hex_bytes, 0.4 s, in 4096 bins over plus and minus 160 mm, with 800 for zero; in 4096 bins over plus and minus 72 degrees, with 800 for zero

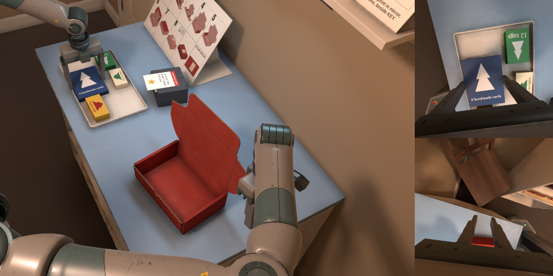R 202 937 506, 2 99 -16, -77 -8 -63, 39. L -346 1112 1131, 0 100 0, 87 0 49, 110. Base. Camera 1900, 7 78 62, 100 -8 0

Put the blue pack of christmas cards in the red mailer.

800800800800800800B1074681F4FF80080080030C800800800
